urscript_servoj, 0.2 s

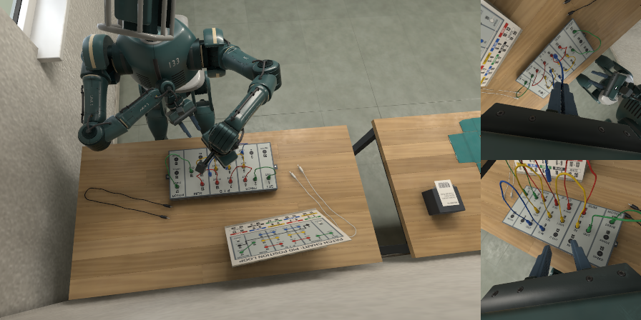R joints 87 3 -90 133 48 -94 91, 294 96 199, 52 38 -77, 59 -81 0, 38. L joints 124 29 -102 66 126 -110 -16, 491 185 410, -15 -11 -98, -82 -54 19, 3. Torso joints 370. Base. Camera 811 193 1243, -33 8 -94, 11 99 4
servoj([1.5175, 0.0582, -1.5686, 2.3144, 0.8324, -1.6357, 1.5882]) # right
rq_move(167) # right
servoj([2.1658, 0.5142, -1.7804, 1.1456, 2.2007, -1.9152, -0.2814]) # left
rq_move(247) # left
set_torso([0.370])
set_base([0.000, 0.000, 0.0000])

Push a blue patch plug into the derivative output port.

servoj([1.5170, 0.0575, -1.5699, 2.3138, 0.8315, -1.6362, 1.5889]) # right
servoj([2.1911, 0.6308, -1.7515, 1.3874, 2.2565, -1.8757, -0.2148]) # left
rq_move(241) # left
